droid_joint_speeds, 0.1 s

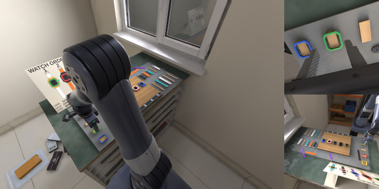R joints -8 27 105 0 48 -84, 425 53 925, -1 0 -100, 100 4 -1, 52. Torso joints 503. Base. Head -43 46. Camera -1 98 1530, 50 -48 -72, -69 -73 0

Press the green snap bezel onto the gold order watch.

[0.01, 0.01, -0.01, 0.00, 0.00, -0.01, 0.52, 0.000, 0.000, 0.000, 0.00, 0.00, 0.00]
